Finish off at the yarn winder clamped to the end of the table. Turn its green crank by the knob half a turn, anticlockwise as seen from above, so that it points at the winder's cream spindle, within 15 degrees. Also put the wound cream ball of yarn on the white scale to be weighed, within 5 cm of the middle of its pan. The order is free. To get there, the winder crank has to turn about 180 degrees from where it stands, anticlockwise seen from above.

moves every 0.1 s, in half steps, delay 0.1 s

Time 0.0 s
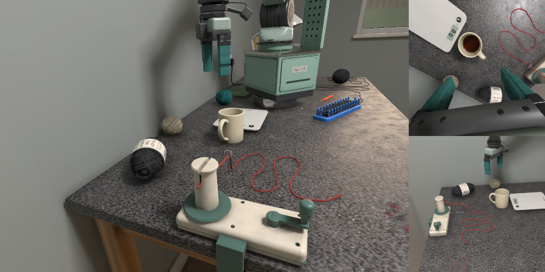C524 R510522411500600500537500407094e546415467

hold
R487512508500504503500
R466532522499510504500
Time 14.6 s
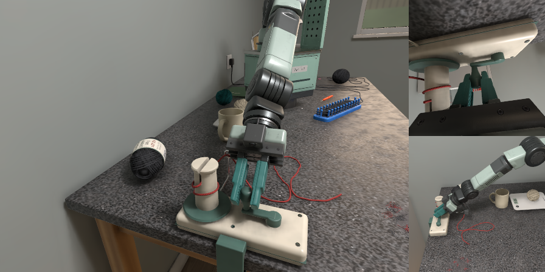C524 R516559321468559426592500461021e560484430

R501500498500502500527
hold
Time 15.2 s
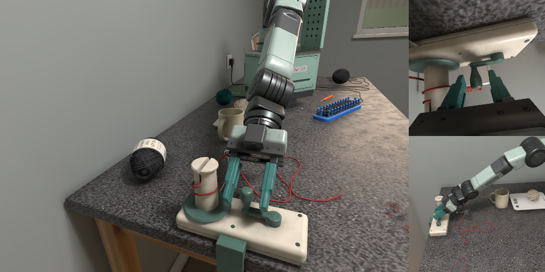C524 R516559320468559426592500460048e560484430

R521454545
R524432558
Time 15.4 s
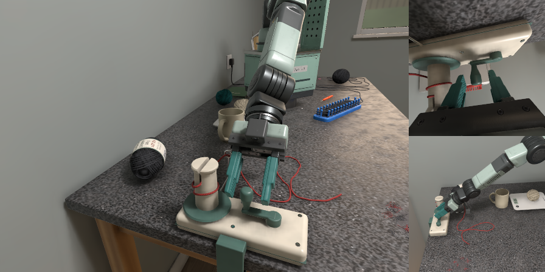C524 R517558322468559426592500460048e562480430

R525418561
R522416554
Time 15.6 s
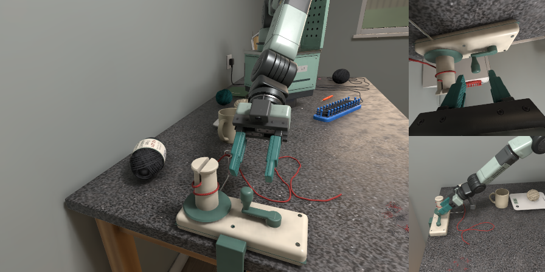C524 R520549330468559426592500460048e568467430

R520420547
R513448530
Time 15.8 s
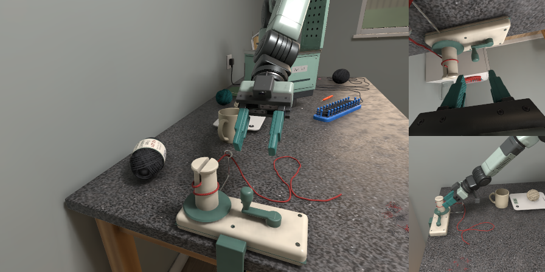C524 R522540335468558426592500460048e571455432

R506478512
hold
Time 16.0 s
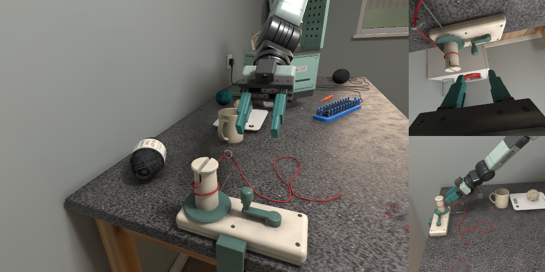C524 R523535338468559426592500460048e573448435

hold
hold
